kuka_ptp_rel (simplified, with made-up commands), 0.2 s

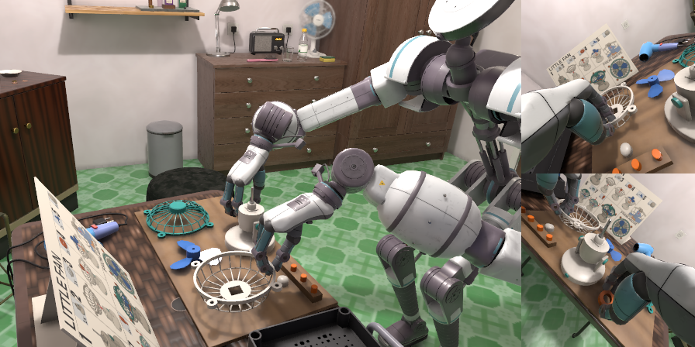R joints 85 38 -49 112 41 -82 36, 768 -96 767, 0 0 -100, 95 30 0, 32, tips 22 31 153, 33 83 155, 9 84 154. L joints 86 43 -48 110 27 -77 51, 844 185 798, 22 0 -98, -98 -1 -22, 2, tips 21 -46 152, 33 -66 154, 9 -71 154. Torso joints 276. Base. Camera 1246 836 1338, -45 -80 -40, -88 47 5

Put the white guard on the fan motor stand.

R: PTP_REL {A1 2.18, A2 2.44, A3 0.77, A4 -1.28, A5 8.86, A6 3.43, A7 -10.66}
R: GRIP(17.1)
L: PTP_REL {A1 1.88, A2 -1.16, A3 0.33, A4 2.88, A5 0.71, A6 -4.82, A7 0.96}
L: GRIP(0.0)
L: SET_thumb({thumb_x -0.1, thumb_y -1.1, thumb_z -0.2})
L: SET_index({index_x -0.4, index_y 1.0, index_z -0.4})
SET_torso({t1 0.8})
